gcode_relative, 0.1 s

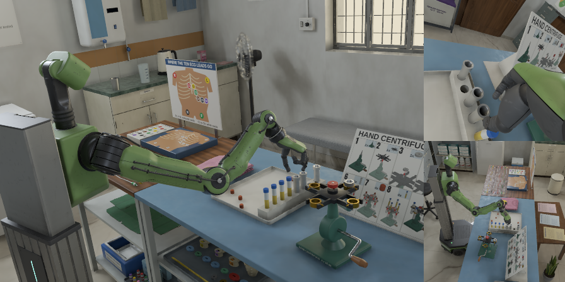R 608 -514 137, 0 0 -100, 51 -86 0, 23, tips 15 21 124, 15 73 125, 6 44 74, -10 40 66. Base. Camera -719 -1171 791, 74 58 -33, 58 -81 -10

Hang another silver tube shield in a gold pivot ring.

G91 G1 X0.4 Y-0.1 Z-7.0 A0.0 B0.0 C0.0 S20.0
M100 (thumb) -0.7 3.1 0.0
M100 (index) 0.2 -2.8 0.0
